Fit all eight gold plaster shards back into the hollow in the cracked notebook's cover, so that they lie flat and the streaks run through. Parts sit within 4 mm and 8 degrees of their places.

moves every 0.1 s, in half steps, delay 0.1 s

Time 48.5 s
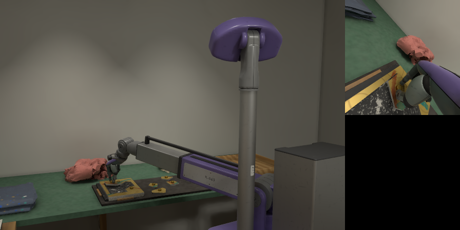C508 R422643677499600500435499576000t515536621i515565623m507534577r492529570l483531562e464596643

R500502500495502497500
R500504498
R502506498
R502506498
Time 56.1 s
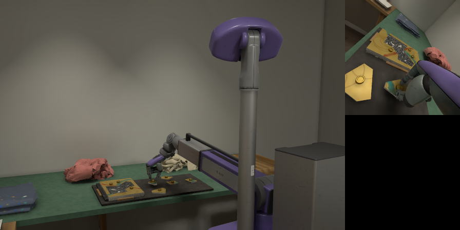C508 R475645686501600500400501495000t515537622i515565623m507533577r492529570l483531561e515597670

hold
R500492498500504500500
R498480498500514500500
R497470495500526500500
R493466492500534500500
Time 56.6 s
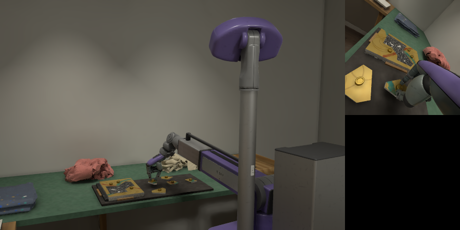C508 R475642686502600500400502500000t515537622i515566623m507534578r492530570l483531562e515594667

R489474487500540500500
R483484486502542500500t501506498i501495499l500500502
R481494484502542500500t501507498i501494499m500500499r500500498l501500501
R478496481502542502500i501493499m500499498r500500497l501500500
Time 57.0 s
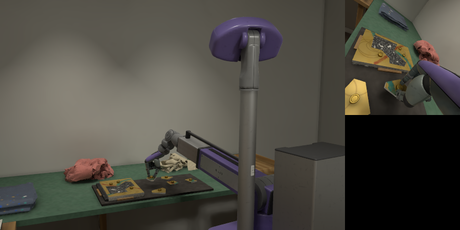C508 R473639684502600500403502523000t515537622i515566623m507534578r492530570l483531562e513592661

R478498479500542502500t501508498i501492499m500499496r500500496l501500498
R477498476502542500500t501509497i501491498m500499496l501500497
R476498478502542500500i501491498m500499496r500499496l501500497
R474498478502542500500m500500496r500500496
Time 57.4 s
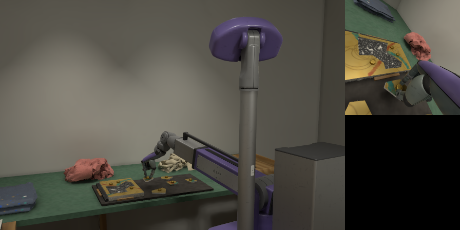C508 R468639680501600500415501552000t515537622i515565623m507533574r492529567l483531560e507592648

R474498478500542500500r499500496l500500498
R476498478500542500500
R476498478502542500500
R476498478502542500500
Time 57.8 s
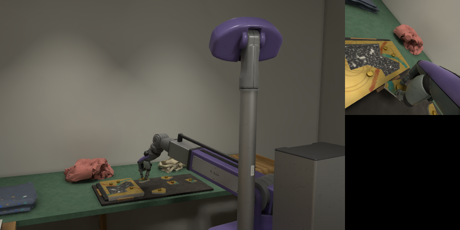C508 R463639676501600499433501574000t515537622i515565622m507533571r492529564l483531557e500592639

R474498478502542500500
R476496478500542500500
R476498478500542500500
R476498478502542500500
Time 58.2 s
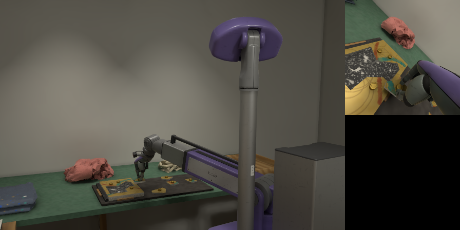C508 R457638672501600500456501590000t515537622i515565622m507533571r492529564l483531557e490592632

R474498478502542500500
R474498478500542500500
R476498478500542500500
R476498478500542500500
